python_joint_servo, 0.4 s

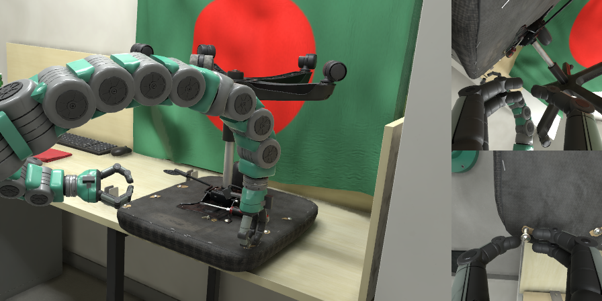R joints 22 20 8 12 -8 24 -31, 653 -593 79, 0 0 -100, 100 -3 0, 16, tips 0 -17 130, 12 16 131, -12 15 130. L joints -9 17 -29 29 5 -30 -101, 680 -235 152, 58 -82 1, 58 42 70, 11, tips 0 15 130, 12 -13 131, -12 -14 131. Camera -406 -931 591, 90 36 -25, 39 -92 7
right.servo_j([0.383, 0.341, 0.134, 0.206, -0.142, 0.425, -0.547])
right.gripper.move(0.016)
right.move_thumb(0.000, -0.017, 0.130)
right.move_index(0.012, 0.016, 0.131)
right.move_middle(-0.012, 0.015, 0.130)
left.servo_j([-0.164, 0.292, -0.508, 0.513, 0.087, -0.530, -1.765])
left.gripper.move(0.011)
left.move_thumb(0.000, 0.015, 0.130)
left.move_index(0.012, -0.013, 0.131)
left.move_middle(-0.012, -0.014, 0.131)

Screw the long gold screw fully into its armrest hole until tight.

right.servo_j([0.413, 0.344, 0.106, 0.203, -0.109, 0.429, -1.494])
left.move_index(0.012, -0.014, 0.131)
